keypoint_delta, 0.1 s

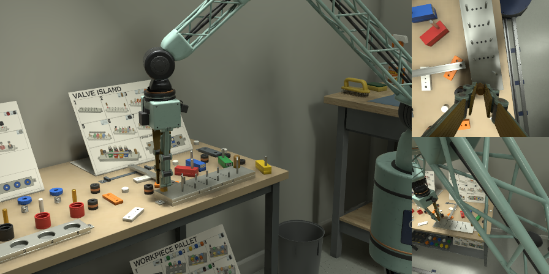R -136 554 1458, 0 100 0, 41 0 -91, 20. Base. Camera 621, -1 28 96, 100 2 0

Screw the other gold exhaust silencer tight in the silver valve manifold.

R500500500509500481492500518
